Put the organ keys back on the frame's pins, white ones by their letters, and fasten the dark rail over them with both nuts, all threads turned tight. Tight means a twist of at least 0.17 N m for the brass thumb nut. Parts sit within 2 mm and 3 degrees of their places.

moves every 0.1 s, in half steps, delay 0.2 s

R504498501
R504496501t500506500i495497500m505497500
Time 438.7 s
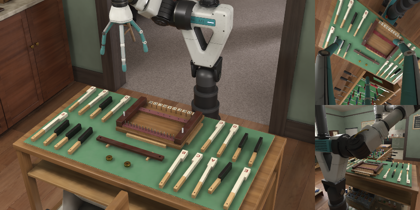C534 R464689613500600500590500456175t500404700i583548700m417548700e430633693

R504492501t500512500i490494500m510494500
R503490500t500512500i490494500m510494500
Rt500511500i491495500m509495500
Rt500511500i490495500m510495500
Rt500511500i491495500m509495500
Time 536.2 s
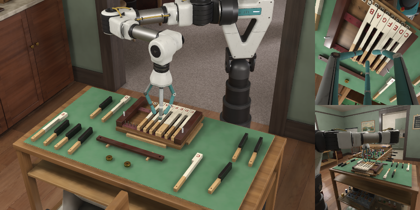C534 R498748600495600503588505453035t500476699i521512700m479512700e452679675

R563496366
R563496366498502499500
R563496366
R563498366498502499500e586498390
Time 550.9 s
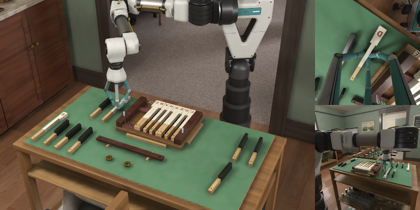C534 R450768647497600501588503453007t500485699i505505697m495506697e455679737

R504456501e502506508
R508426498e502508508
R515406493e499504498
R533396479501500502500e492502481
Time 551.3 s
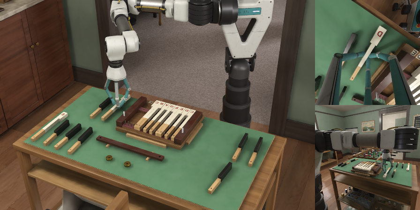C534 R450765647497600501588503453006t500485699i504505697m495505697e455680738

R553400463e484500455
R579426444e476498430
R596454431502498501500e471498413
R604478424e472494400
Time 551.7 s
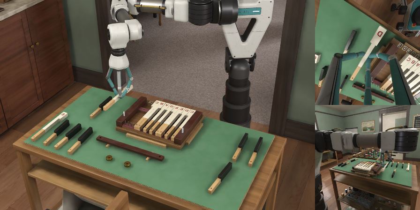C534 R455750643496600501588504452006t500485699i504505697m495505697e455680736

R607492426e476494392
R600500430e480498395
R588508440500500500500
R562518458
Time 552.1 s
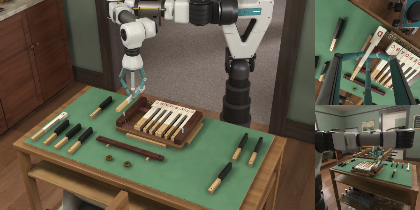C534 R471747632496600502588505453006t500485699i504505697m495505697e450680721

R539528478500500500500
R518528490
R508520498
hold
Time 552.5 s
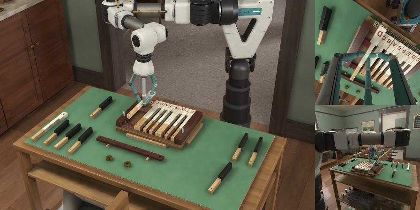C534 R480750625495600502588505453006t500485699i504505697m495505697e449679709

hold
hold
hold
hold
R503498503
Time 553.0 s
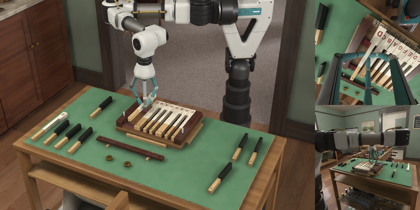C534 R480752625496600502588505453006t500485699i504505697m495505697e448679708

R501498504
hold
R501496504
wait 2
R503500503
R503504503
R501510504501500502500
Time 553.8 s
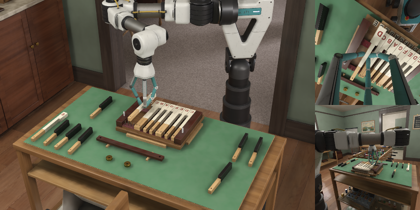C534 R480752625496600502588505453006t500485699i504505697m495505697e449679708

R501512504
R501512502
R502512501
R502512501
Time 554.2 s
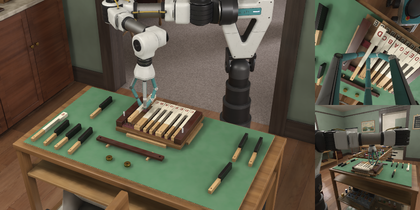C534 R480754625495600503588506453006t500485699i504505697m495505697e448679708

R502514501
R503514503
R503514503
R502514501
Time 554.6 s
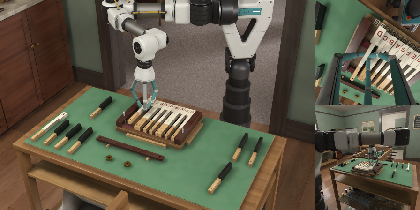C534 R480756625495600503588506453006t500485699i504505697m495505697e448679708

R502512501
R501510502
R501508502
hold
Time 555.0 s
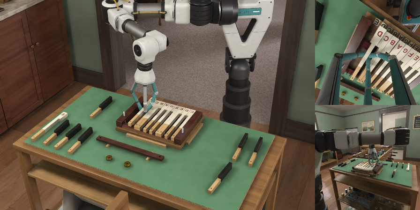C534 R480759625495600503588506453006t500485699i504505697m495505697e448679708

hold
hold
hold
Rt500514496m511490495
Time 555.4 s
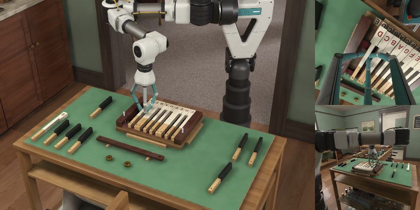C534 R480760625495600503588506453007t500485699i504506697m495506697e448679708

R503496503t500507498i495495498m506495498
Rt500499500i500500501m500501500
R502494501i501500500m499500500
R502492501t500499500i501500500m499500500
R502492501t500498499i502500499m498500499
R502490501t500497499i503501499m497501499
R502484501t500495501i509503501m491503501
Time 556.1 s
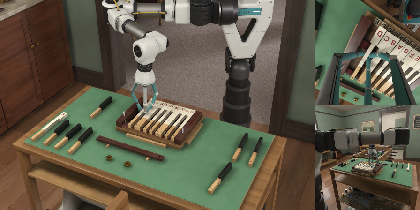C534 R480759625495600503588506453011t500483699i506507698m494507698e448679708

R501478502t500497501i509503502m491503502
R501476502t500500501i507502502
R502476501m497501501
R503482503i502500500
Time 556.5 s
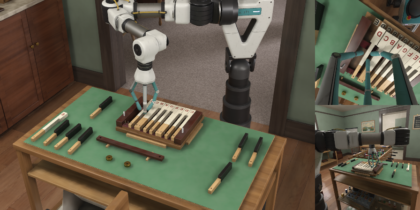C534 R480757625495600503588506453025t500479699i515510699m485510699e448679708

R503486503
Ri501500500m499500500
hold
hold
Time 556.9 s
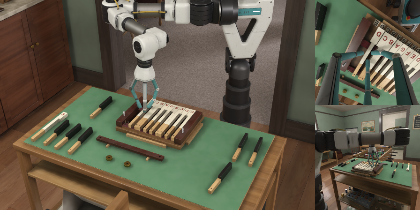C534 R480755625495600503588506453027t500480700i517510699m483510699e448679708

R502496501
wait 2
R494478502t500495500i504502500m496502500
R481460500
R447456497
R412464493e501506525
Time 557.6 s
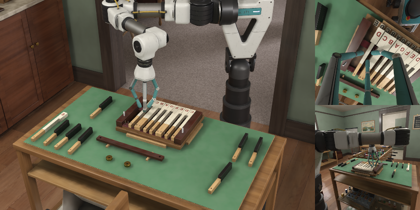C534 R480754625495600503588506453030t500479700i518511699m482511699e449679708

R382476490499500498500m499500500
R365486489
R357492489
R353496491
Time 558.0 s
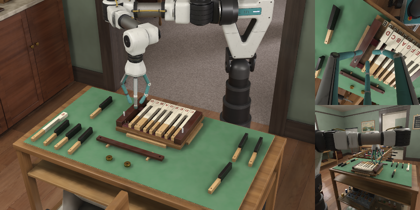C534 R469748624495600502588505453037t500475700i521512699m479512699e449679711

R352496489
R352498489e497504484
R352496489
R352496489
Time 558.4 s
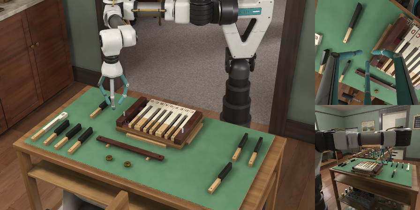C534 R446748622497600503588504453037t500475700i521512699m478512699e449679713

R352496489
R352496489498500501500
R352496489
R352496489
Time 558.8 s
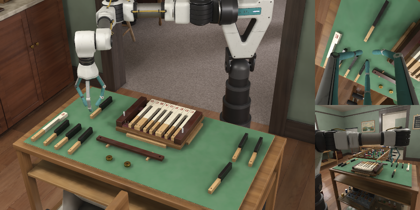C534 R423748620497600503588504453037t500475700i521512699m478512699e448679708

R354502488
R360508488
R384528491
R413548495499502502500
